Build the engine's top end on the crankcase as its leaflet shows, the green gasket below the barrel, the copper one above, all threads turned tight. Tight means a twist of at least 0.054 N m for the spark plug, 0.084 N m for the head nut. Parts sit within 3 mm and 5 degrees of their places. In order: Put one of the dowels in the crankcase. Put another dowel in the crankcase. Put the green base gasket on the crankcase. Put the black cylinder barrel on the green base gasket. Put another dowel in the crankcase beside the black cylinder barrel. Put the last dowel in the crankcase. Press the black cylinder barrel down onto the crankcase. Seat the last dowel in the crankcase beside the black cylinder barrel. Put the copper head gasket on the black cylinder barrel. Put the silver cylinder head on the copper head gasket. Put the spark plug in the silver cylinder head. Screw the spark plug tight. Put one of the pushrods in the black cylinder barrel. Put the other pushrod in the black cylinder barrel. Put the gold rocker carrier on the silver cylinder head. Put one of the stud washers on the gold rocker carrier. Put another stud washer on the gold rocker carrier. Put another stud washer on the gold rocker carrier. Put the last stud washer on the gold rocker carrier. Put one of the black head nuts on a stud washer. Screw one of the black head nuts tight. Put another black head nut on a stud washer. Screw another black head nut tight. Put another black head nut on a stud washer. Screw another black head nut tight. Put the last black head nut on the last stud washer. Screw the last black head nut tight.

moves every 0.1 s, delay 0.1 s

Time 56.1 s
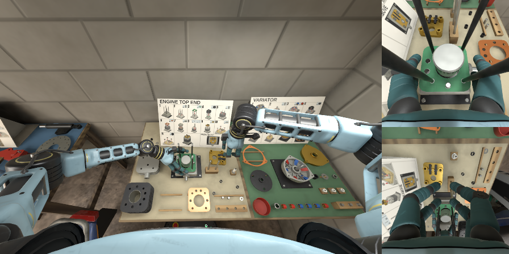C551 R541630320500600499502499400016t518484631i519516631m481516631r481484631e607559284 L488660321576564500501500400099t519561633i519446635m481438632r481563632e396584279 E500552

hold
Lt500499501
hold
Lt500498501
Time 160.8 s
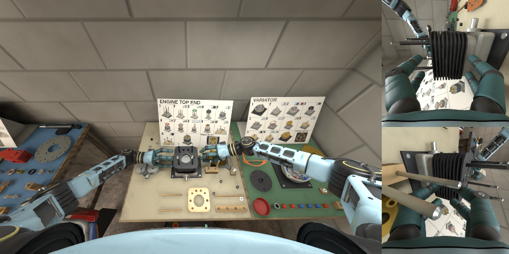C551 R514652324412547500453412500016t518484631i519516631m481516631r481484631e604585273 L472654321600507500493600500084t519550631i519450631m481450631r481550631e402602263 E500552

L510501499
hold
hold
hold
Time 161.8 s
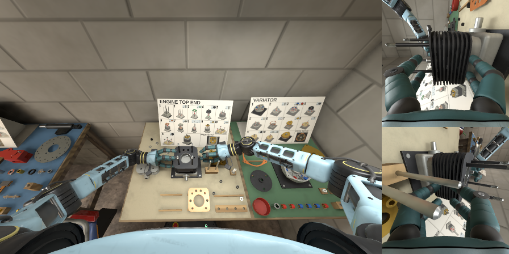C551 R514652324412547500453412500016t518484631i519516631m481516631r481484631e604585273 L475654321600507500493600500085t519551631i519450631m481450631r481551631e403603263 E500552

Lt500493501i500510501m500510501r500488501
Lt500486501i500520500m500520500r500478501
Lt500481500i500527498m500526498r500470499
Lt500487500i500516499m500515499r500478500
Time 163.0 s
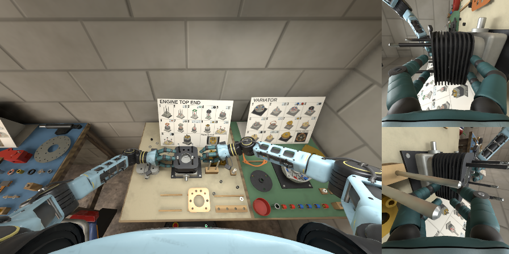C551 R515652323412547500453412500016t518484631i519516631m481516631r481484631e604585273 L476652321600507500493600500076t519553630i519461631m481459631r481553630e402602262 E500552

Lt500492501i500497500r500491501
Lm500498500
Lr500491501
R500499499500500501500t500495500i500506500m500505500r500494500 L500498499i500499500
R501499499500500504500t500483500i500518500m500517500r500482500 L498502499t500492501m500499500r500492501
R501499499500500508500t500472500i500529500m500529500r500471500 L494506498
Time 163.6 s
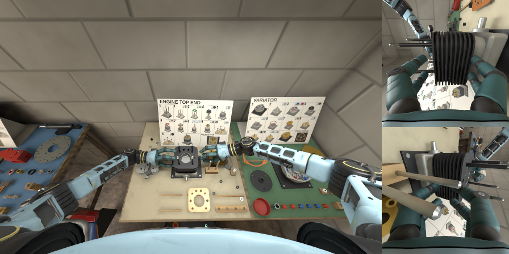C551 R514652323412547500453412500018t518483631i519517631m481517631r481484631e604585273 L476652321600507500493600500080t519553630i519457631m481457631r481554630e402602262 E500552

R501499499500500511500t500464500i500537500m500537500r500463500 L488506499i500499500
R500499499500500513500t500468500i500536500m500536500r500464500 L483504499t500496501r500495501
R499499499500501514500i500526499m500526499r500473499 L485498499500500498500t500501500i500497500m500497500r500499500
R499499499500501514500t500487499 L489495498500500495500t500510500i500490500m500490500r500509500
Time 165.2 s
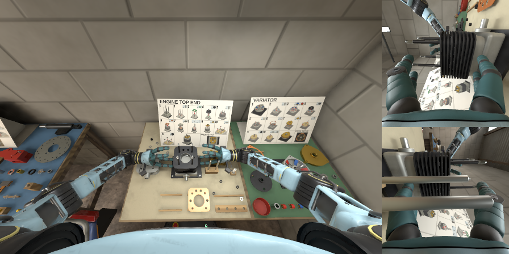C551 R514650324400497500503400500112t518434631i519566631m481566631r481434631e589602270 L469650321600497500503600500112t519566631i519434631m481434631r481566631e403603263 E500552

hold
hold
hold
L501499499
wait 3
R494500499 L505500499
R488501499 L509501499
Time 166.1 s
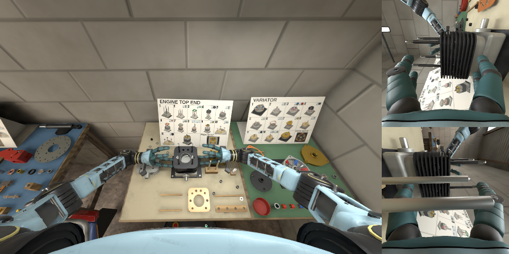C551 R514650324400496501504400500112t518434631i519566631m481566631r481434631e589602270 L469650321600497500503600500112t519566631i519434631m481434631r481566631e403603263 E500552

R485501499 L512501499
R487500499 L511500499
R490500499 L508500499
R494499499 L506500499
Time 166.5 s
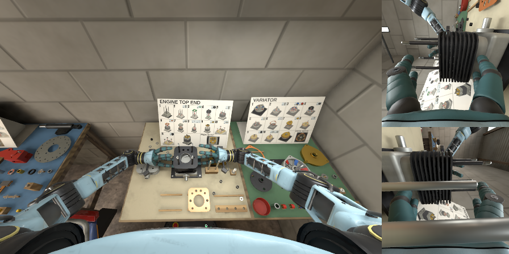C551 R510651324400496500504400500112t518434631i519566631m481566631r481434631e587603270 L473651321600497500503600500112t519566631i519434631m481434631r481566631e405604264 E500552

hold
L502499499
hold
R500500499
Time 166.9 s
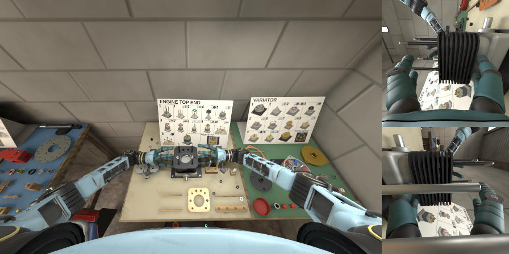C551 R509651324400496501504400500112t518434631i519566631m481566631r481434631e586603270 L474651321600497500503600500112t519566631i519434631m481434631r481566631e405604264 E500552

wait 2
R500497499 L501497499
R500495499 L501496499r500499500
R500494499 L501494499
R500494499 L501493499
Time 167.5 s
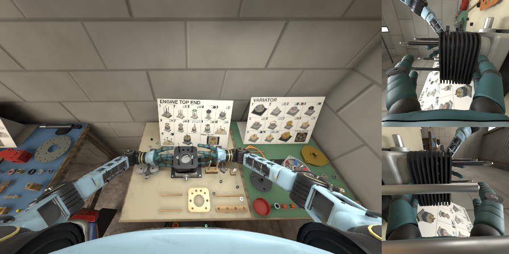C551 R508650324400497501503400500112t518433631i519566631m481566631r481434631e587603270 L474650321600497500503600500112t519567631i519434631m481434631r481567631e405604263 E500552

R500494499 L500493499
R500494499 L500494499
R500495498
R499496498
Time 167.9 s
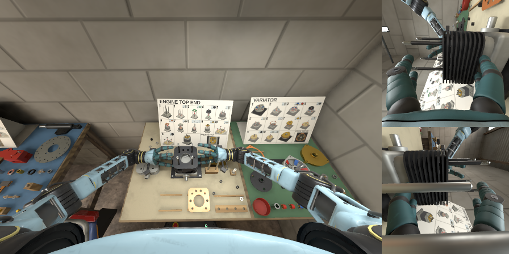C551 R509649324400497501503400500112t518431630i519566631m481566631r481432630e588602270 L474649321600497500503600500112t519569630i519434631m481434631r481569629e403603262 E500552

Lr500496502
Lt499496502
L500498498
hold
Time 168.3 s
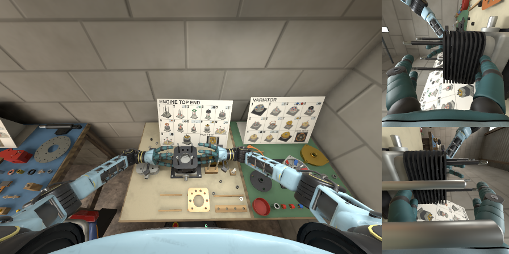C551 R509648324400498500502400500112t518433631i519566631m481566631r481434631e589601270 L474648321600497500503600500112t519570630i519434631m481434631r481570629e402603263 E500552

hold
hold
Lt500495501r500495502
hold
hold
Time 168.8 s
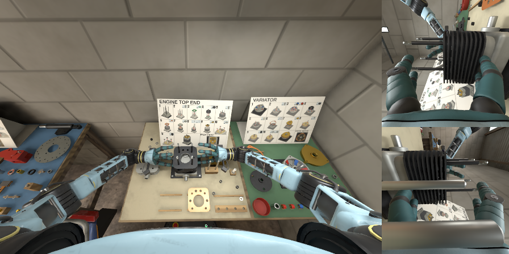C551 R509648324400498500502400500112t518433631i519566631m481566631r481434631e589601270 L474648321600498500502600500112t519569630i519434631m481434631r481570629e402603263 E500552

hold
hold
Lt499496502
hold
R495500498
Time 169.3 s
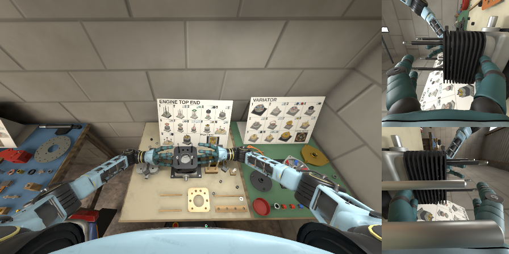C551 R509648324400498500502400500112t518433631i519566631m481566631r481434631e589601270 L474648321600498500502600500112t519570629i519434631m481434631r481570629e402603262 E500552

R496503498 L500499498t500496502
R496505498 L501500498
R496506498 L501501498t500496502r500495502
R495504498 L502501498
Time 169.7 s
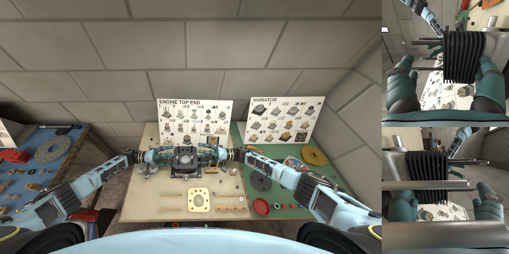C551 R509649324400498500502400500112t518434631i519566631m481566631r481434631e588601270 L474648321600498500502600500112t519570629i519434631m481434631r481570629e402603263 E500552

R495501498 L502501498r500496502
R497497498 Lt500497501
R498494499 L502497498
R498492499t500502500 L503495499
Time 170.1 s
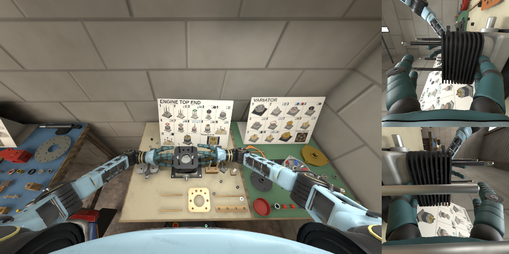C551 R508650324400497500503400500112t518433631i519566631m481566631r481433631e587602270 L475649321600497500503600500112t519568630i519434631m481434631r481569630e404603263 E500552

R498492499 L503494499
R498493499t500504501 L502494499r500495502
Rt500506502r500505502 Lt499496502r500493503
Rt501508503r500507503 Lt499494503r500491503
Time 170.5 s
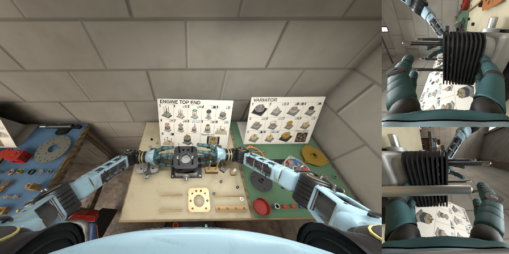C551 R508648324400497501503400500112t518429629i519566631m481566631r481429629e589602269 L475648321600497500503600500112t519570629i519434631m481434631r481571629e403603262 E500552

R499496498t501509504r500508503 Lt499492504r500490504
Rt501510504r500509503 Lt500491504r500488504
Rt500511505r500510504 Lt500490504r500488504
Rt500511504r500510504 Lt500490504r500488505
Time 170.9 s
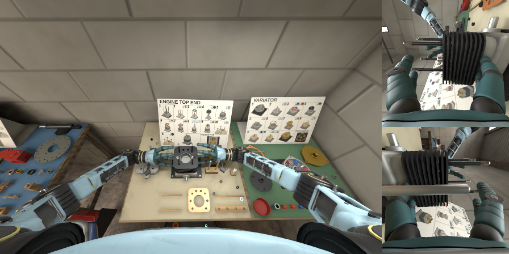C551 R508648324400497501503400500112t519430629i519566631m481566631r481430629e589602269 L475648321600498500502600500112t518571629i519434631m481434631r481571629e402603262 E500552

Rt500511504r500510504 Lt500489504r500488505
Rt500511504 Lr500488504
Rt500511504r500509503 Lt500490503r500488504
Rr500509503 Lt500490503r500488504
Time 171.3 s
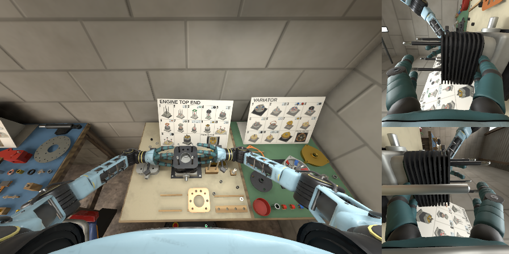C551 R508648324400498501502400500112t519433630i519566631m481566631r481433631e589601269 L475648321600498500502600500112t518568631i519434631m481434631r481568630e402603262 E500552

Rr500509503
Lr500489504
hold
hold
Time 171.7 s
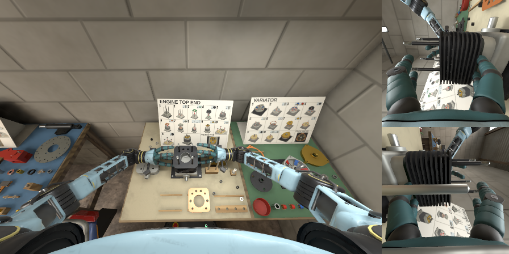C551 R508648324400498500502400500112t519435631i519566631m481566631r481435631e589601269 L475648321600498500502600500112t519565631i519434631m481434631r481565631e402603262 E500552

R499496498 L503496498r500491503
R500495498r500507502 L502495498
R500493498r500506502 L501494498t500494502r500492502
R500493498 L501493498
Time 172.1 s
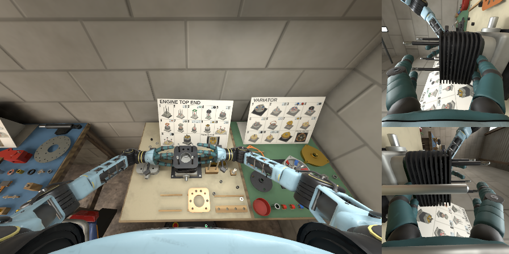C551 R508648324400498500502400500112t519435631i519566631m481566631r481435631e589601269 L475648321600498500502600500112t519565631i519434631m481434631r481564632e402603262 E500552

R500493498 L501493498r500493502
R500494498t500507502r500505502 L501493498t500495502
hold
Lr500494502
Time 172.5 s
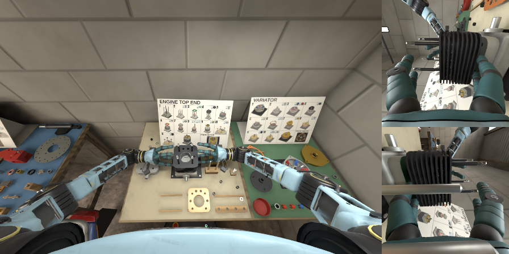C551 R508647324400497500503400500112t519435632i519566631m481566631r481435631e590601269 L475646321600498500502600500112t519565631i519434631m481434631r481564632e401602261 E500552

Rt500506502r500505502 Lt500495502
Rr500504502 Lt500495502
Lt500495502r500494502
R499497498 Lt500495502
hold
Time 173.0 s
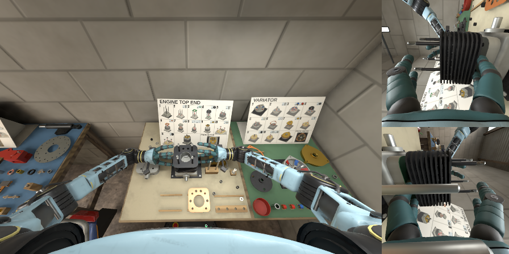C551 R508646324400497501503400500112t518434631i519566631m481566631r481434632e590601269 L475646321600497500503600500112t519566631i519434631m481434631r481566631e401602261 E500552

Rr500505501 Lt500495502
R500496498t501506502 L501496498r500494503
R500493498 L501494498
R499490498 L501490498
R499488498r500505502 L501488498
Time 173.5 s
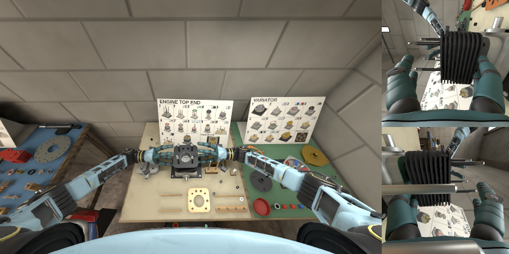C551 R508645324400497501503400500112t519434631i519566631m481566631r481434631e591601269 L475645321600497500503600500112t519567631i519434631m481434631r481567631e401602261 E500552

R498487498t500507503 L501487498
R497488499 L501488499
R496490499 L501490499t500493502r500492502
R494493498
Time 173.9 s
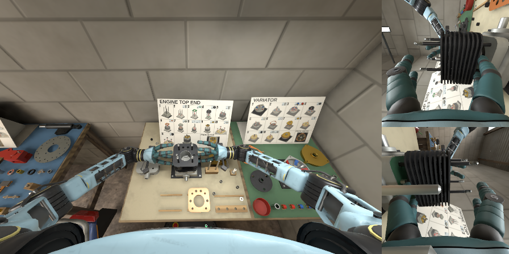C551 R508642324400497501503400500112t519433631i519566631m481566631r481433631e593599268 L475642321600498500502600500112t519567631i519434631m481434631r481567631e399601260 E500552

R494495498 Lr500492502
Lr500492502
R496497498t500509503r500507503
hold
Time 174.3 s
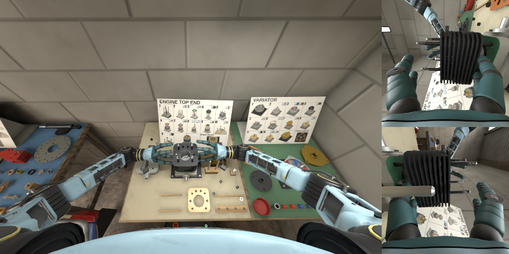C551 R507642324400498501502400500112t519432631i519566631m481566631r481433631e593599268 L474641321600498500502600500112t519566631i519434631m481434631r481566631e398600260 E500552

Rt499510503
hold
Rr500507502 Lr500493503
R496495498r500507502 L501497498
R495494498t500509503 L501496498
R494492498
